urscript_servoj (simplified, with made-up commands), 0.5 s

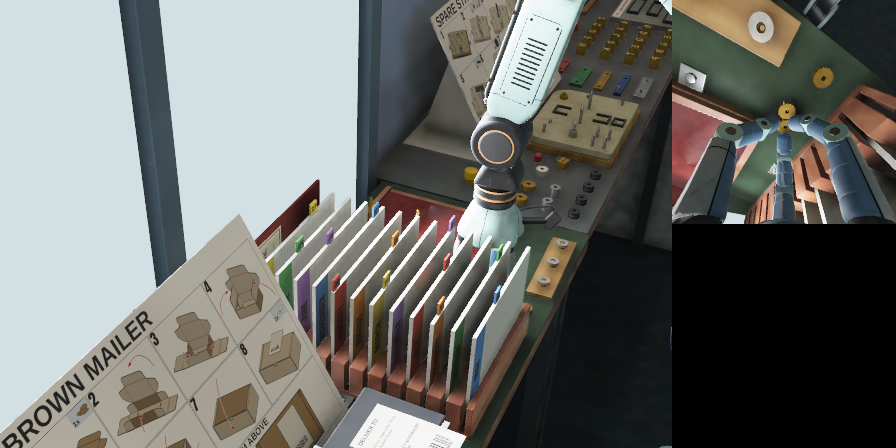R joints -21 32 128 0 13 -84, 330 145 23, -1 4 -100, -26 97 4, 13, tips 0 -15 147, 13 7 146, -12 8 146. Torso joints 289. Base. Camera -257 1131 894, 55 -62 -56, -74 -67 0
servoj([-0.3595, 0.5670, 2.2338, -0.0027, 0.2247, -1.4697])
rq_move(231)
set_thumb([0.000, -0.015, 0.147])
set_index([0.013, 0.007, 0.146])
set_middle([-0.012, 0.008, 0.146])
set_torso([0.289])
set_base([0.000, 0.000, 0.0000])

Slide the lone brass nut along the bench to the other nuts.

servoj([-0.3607, 0.5423, 2.2372, -0.0058, 0.2463, -1.4655])
rq_move(234)
set_index([0.012, 0.007, 0.146])
set_middle([-0.012, 0.006, 0.147])
